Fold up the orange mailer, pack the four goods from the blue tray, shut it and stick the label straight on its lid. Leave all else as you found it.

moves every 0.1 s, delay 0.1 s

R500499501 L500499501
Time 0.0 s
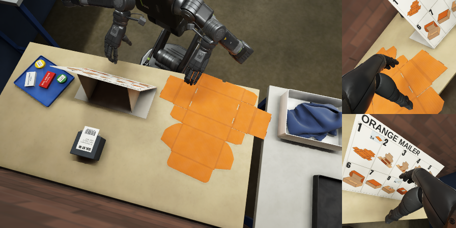C571 R440703398500600500444500417096t515488623i521606624m504606625r487607622l472604602e384671454 L524719382500600500556500583096t515512623i521394624m504394625r487393622l472396602e587728417

R500496502 L500496501
R500490502e502484505 L500490502e499495500
R500482502499500500500e504471510 L500482502499500500500e498487501
R500474503e505464512 L500475503e500480502
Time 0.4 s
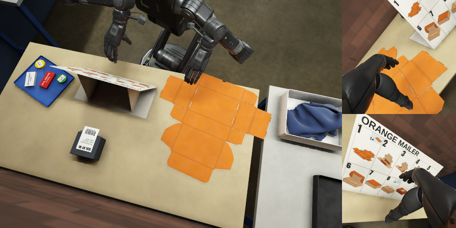C571 R440700398500600500444500417096t515488623i521606624m504606625r487607622l472604602e384668454 L524716382500600500556500583096t515512623i521394624m504394625r487393622l472396602e587727417

R501472503e506466511 L500472503e501475501
R500471502e506466510 L500470501e502472500
R499475500e505470508 L499474500e502475502
R498477500e505472508 L499476500e502477503
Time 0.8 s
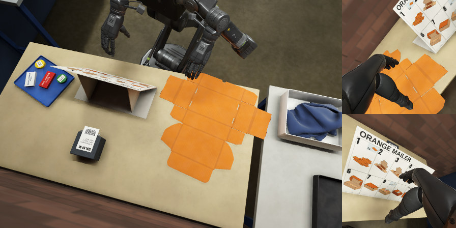C571 R441688399500600499444499417096t515488623i521606624m504606625r487607622l472604602e386653460 L524705382500600500556500583096t515512623i521394624m504394625r487393622l472396602e588716417

R498478501e505473507 L499477501e501478503
R499477501e505474506 L499477501e501479503
R499477500e505474505 L498477500e501478503
R499478500e505473505 L498477500e501478502
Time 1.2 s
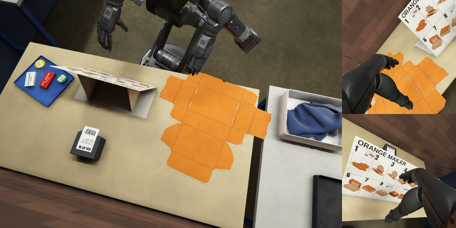C571 R440679399500600500444500417096t515488623i521606624m504606625r487607622l472604602e388641463 L524695382500600500556500583096t515512623i521394624m504394625r487393622l472396602e588705418

R499480500e504475505 L499479500e500480502
R498485500e503479503 L499484500e499486504
R498493500e502486501 L499492500e498494504
hold
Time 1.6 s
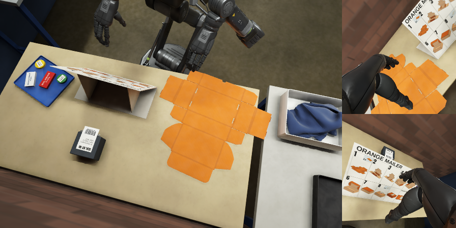C571 R440671398500600500444500417096t515488623i521606624m504606625r487607622l472604602e389631465 L524688382500600500556500583096t515512623i521394624m504394625r487393622l472396602e588696418

L499500501
hold
R499498501500500500500 L499498501500500500500
R499498501
L499498501 B500502500
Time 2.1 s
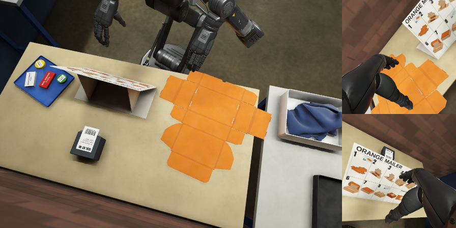C571 R440672398500600500444500417096t515488623i521606624m504606625r487607622l472604602e389630466 L524688382500600500556500583096t515512623i521394624m504394625r487393622l472396602e588696419

B499506500
B497513501
R502499500 B496520501
B495526501
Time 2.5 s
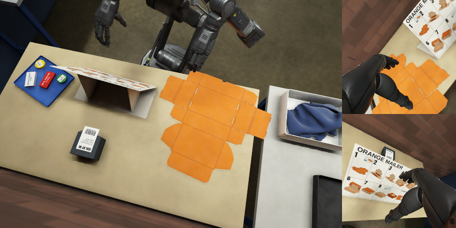C571 R442672397500600500444500417096t515488623i521606624m504606625r487607622l472604602e392630464 L526688381500600500556500583096t515512623i521394624m504394625r487393622l472396602e591696418

B494532501
B493537502
B492542502
B492546502
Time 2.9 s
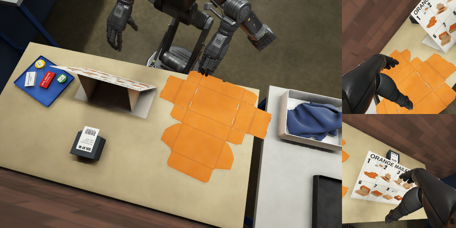C571 R455672392500600500444500417096t515488623i521606624m504606625r487607622l472604602e404630458 L539688376500600500556500583096t515512623i521394624m504394625r487393622l472396602e603696413

B491550502
B490554502
B489557502
B489560502
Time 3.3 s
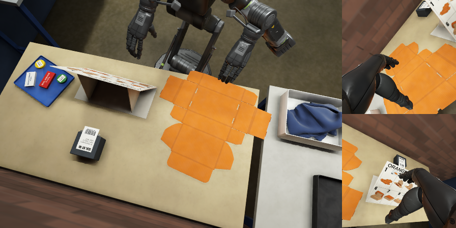C571 R476672383500600500445500417096t515488623i521606624m504606625r487607622l472604602e424630449 L560688367500600500555500583096t515512623i521394624m504394625r487393622l472396602e624696405

B489561503
B489562503
B489561502
B489559502
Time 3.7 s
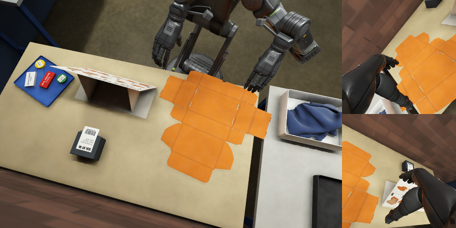C571 R502672372500600500446500416096t515488623i521606624m504606625r487607622l472604602e449630438 L586688357500600500555500584096t515512623i521394624m504394625r487393622l472396602e649696395

B489558503
B489557503
B490554502
B490551502
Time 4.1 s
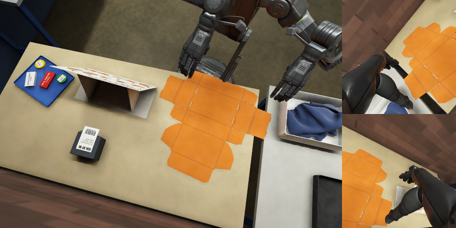C571 R526671362500600500446500416096t515488623i521606624m504606625r487607622l472604602e473630428 L611688348500600500554500584096t515512623i521394624m504394625r487393622l472396602e674696386

B491547502
B492542502
B493537501
B494532501
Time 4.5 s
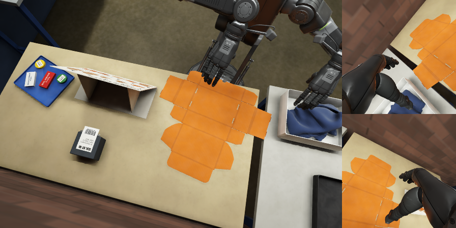C571 R547671354500600500447500415096t515488623i521606624m504606625r487607622l472604602e493630419 L631688340500600500554500584096t515512623i521394624m504394625r487393622l472396602e694696379

B495526501
B497519501
B498513500
B499507500
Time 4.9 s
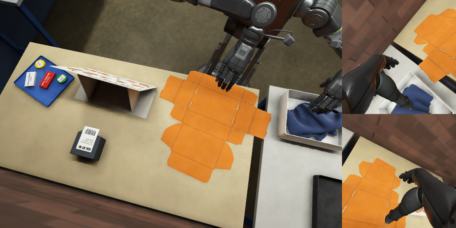C571 R558671349500600500447500415096t515488623i521606624m504606625r487607622l472604602e504630415 L643688336500600500553500585096t515512623i521394624m504394625r487393622l472396602e705695375

hold
hold
hold
hold
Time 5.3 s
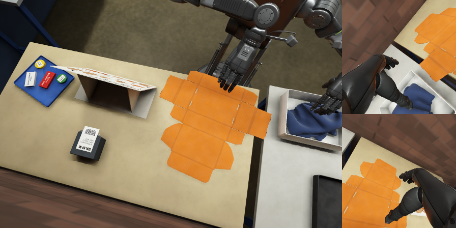C571 R559671349500600500447500415096t515488623i521606624m504606625r487607622l472604602e505630414 L643688335500600500553500585096t515512623i521394624m504394625r487393622l472396602e706695374

hold
hold
hold
hold
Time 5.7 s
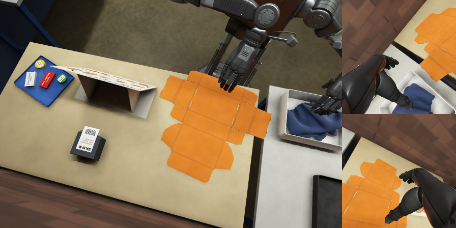C571 R559672348500600500447500415096t515488623i521606624m504606625r487607622l472604602e506630414 L644688335500600500553500585096t515512623i521394624m504394625r487393622l472396602e706696374

hold
Li499500500m500508500r500502501
Li497500500m500530494r500525500l501510505
Li495500500m501553474r501555484l504540505
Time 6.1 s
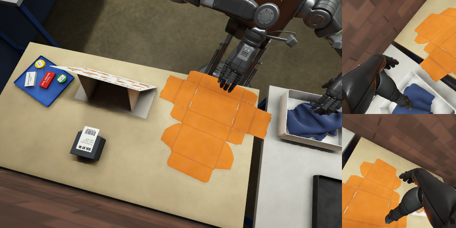C571 R559671349500600500447500415096t515488623i521606624m504606625r487607622l472604602e506630414 L644688335500600500553500585096t515512623i521394624m504396625r487393622l472396602e706696374

Li495500500m502551453r502559458l507562483
Lm502529457r502537446l506551456
Lm501509476r502512463l503524457
Lm500501492l500502474
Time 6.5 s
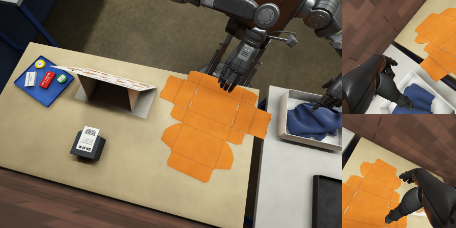C571 R559671349500600500447500415096t515488623i521606624m504606625r487607622l472604602e506630414 L644688335500600500553500585072t515512623i515395624m506455582r489459582l478459586e706696374

Lr500500496l500500494
Lm500500499l501500498
Ll501500498
Ri499500500m500496500 Ll501500498
Ri497500500m500476497r500484501l500495502 Ll500500499
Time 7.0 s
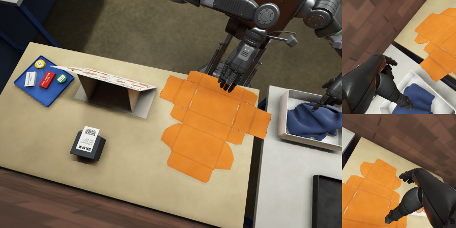C571 R559671349500600500447500415096t515488623i521606624m504606625r487607622l472604602e506630414 L644688335500600500553500585072t515512623i515395624m506456574r490460566l479462561e706696374

Ri496500500m501450480r500456492l502471507 Ll500499499
Ri495500500m502446456r502438465l506442491
Rm502466457r503453448l507442463
Rm501488474r502479458l505468455
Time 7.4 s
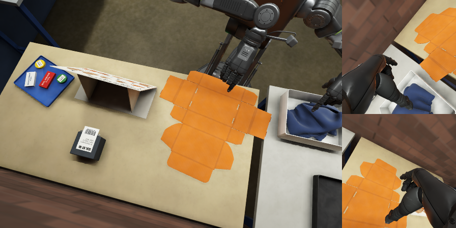C571 R559671349500600500447500415077t515488623i517605624m505556604r488560611l474571608e506630414 L644688335500600500553500585072t515512623i515395624m506456574r490460566l479461560e706696374

Rl501493467
Rm500499495l500500490
Rr500500498l501500498
Rr500500498l501500498
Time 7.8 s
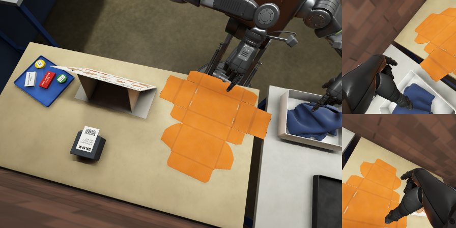C571 R559671349500600500447500415072t515488623i515605624m506544577r490539570l479538562e506630414 L644688335500600500553500585072t515512623i515395624m506456574r490460566l479461560e706696374

Rl500501497
R500500501r500500498l500500498
R501501501500500498500r500501499l500500499
R505503501501499496500r500501499
R509506502502499492500e500504498
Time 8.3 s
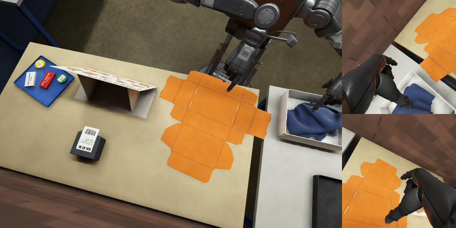C571 R560672349501600500447500415072t515488623i515605624m506544574r490539567l479539560e506630414 L644688335500600500553500585072t515512623i515395624m506456574r490460566l479461560e706696374

R515509503503499488500e499506498
R520511504505499484500e497509498
R525512505506499480500e496513497
R530511506506499476500e495513498
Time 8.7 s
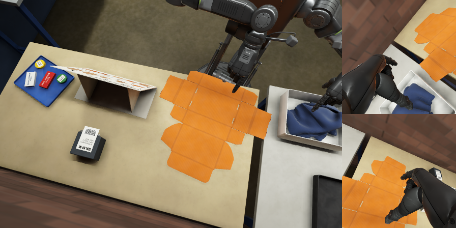C571 R568676350521598506450516415072t515488623i515605624m506544574r490540566l479539560e504634413 L644688335500600500553500585072t515512623i515395624m506456574r490460566l479461560e706696374

R534508508507500472500e494516498
R537503509509502468500e493520498
R539497509511504464500e493522498
R539490508513505461500e494523498
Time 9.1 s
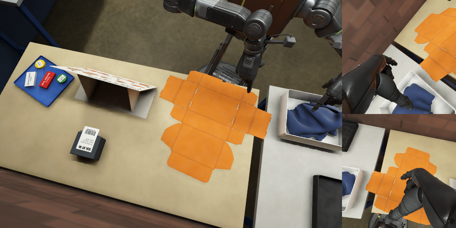C571 R583679353554583515460541418072t515488623i515605624m506544574r490540566l479539560e502639412 L644688335500600500553500585072t515512623i515395624m506456574r490460566l479461560e706696374

R538481505514508458500e492524500
R534473501516511455500e493526500
R526465496519513453500e493529501
R515459489522515452500e493532502
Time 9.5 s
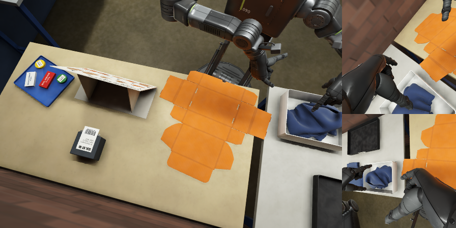C571 R601670355592534519487574434072t515488623i515605624m506544574r490540566l479539560e499649412 L644688335500600500553500585072t515512623i515395624m506456574r490460566l479461560e706696374

R501456480524518450500e492533504
R486455472526520449500e492533506
R469453468526520450500e492531508
R454455468522519453500e491526511
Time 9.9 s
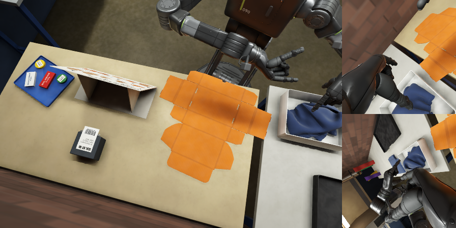C571 R602646344588454488539585464072t515488623i515605624m506544574r490540566l479539560e495665415 L644688335500600500553500585072t515512623i515395624m506456574r490460566l479461560e706696374

R441460469519520456500e489523514
R432470471519522459500e489521515
R426484472521522462500
R421499473524522464500
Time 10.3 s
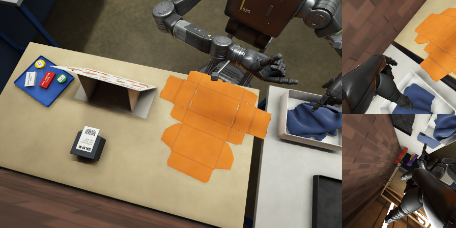C571 R579631331545424453572562469072t515488623i515605624m506544574r490540566l479539560e491672420 L644688335500600500553500585072t515512623i515395624m506456574r490460566l479461560e706696374

R421514477526522466500e490518517
R426528483528521469500e492519517
R431542489530519472500e492518518
R440550498531516475500e492516519
